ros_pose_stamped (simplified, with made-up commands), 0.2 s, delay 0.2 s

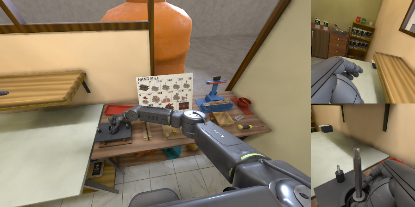R 511 198 111, -35 55 -76, 84 55 1, 16, tips 12 19 105, 13 59 106, 6 37 56, -8 34 50, -18 33 45. L 398 421 481, 79 25 -56, 30 -95 0, 81, tips 13 10 103, 18 -89 104, 3 -89 105, -11 -90 102, -24 -88 86. Base. Head -9 46. Camera 133 -10 668, 69 -11 -72, -15 -99 0
right_pose: {position: {x: 0.5111, y: 0.1975, z: 0.1111}, orientation: {x: -0.445, y: -0.825, z: -0.170, w: 0.303}}
right_gripper: {position: 0.0165}
right_thumb: {thumb_x: 0.0121, thumb_y: 0.0188, thumb_z: 0.1046}
right_index: {index_x: 0.0132, index_y: 0.0592, index_z: 0.1057}
right_middle: {middle_x: 0.0056, middle_y: 0.0365, middle_z: 0.0564}
right_ring: {ring_x: -0.0084, ring_y: 0.0344, ring_z: 0.0500}
right_little: {little_x: -0.0179, little_y: 0.0331, little_z: 0.0454}
left_pose: {position: {x: 0.3983, y: 0.4213, z: 0.4812}, orientation: {x: -0.873, y: -0.135, z: -0.464, w: 0.071}}
left_gripper: {position: 0.0806}
left_thumb: {thumb_x: 0.0126, thumb_y: 0.0103, thumb_z: 0.1033}
left_index: {index_x: 0.0178, index_y: -0.0890, index_z: 0.1043}
left_middle: {middle_x: 0.0033, middle_y: -0.0895, middle_z: 0.1053}
left_ring: {ring_x: -0.0106, ring_y: -0.0901, ring_z: 0.1021}
left_little: {little_x: -0.0236, little_y: -0.0879, little_z: 0.0857}
base: {forward: 0.0000, left: 0.0000, turn_left: 0.000}
head: {pan: -0.150, tilt: 0.799}

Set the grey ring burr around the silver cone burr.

right_pose: {position: {x: 0.5176, y: 0.1868, z: 0.1397}, orientation: {x: -0.445, y: -0.825, z: -0.170, w: 0.303}}
right_gripper: {position: 0.0373}
right_thumb: {thumb_x: 0.0122, thumb_y: 0.0026, thumb_z: 0.1046}
right_index: {index_x: 0.0120, index_y: 0.0757, index_z: 0.1057}
right_middle: {middle_x: 0.0057, middle_y: 0.0365, middle_z: 0.0614}
right_ring: {ring_x: -0.0083, ring_y: 0.0343, ring_z: 0.0550}
right_little: {little_x: -0.0177, little_y: 0.0323, little_z: 0.0480}
left_pose: {position: {x: 0.3983, y: 0.4212, z: 0.4812}, orientation: {x: -0.872, y: -0.135, z: -0.465, w: 0.071}}
base: {forward: 0.0000, left: -0.0002, turn_left: 0.000}
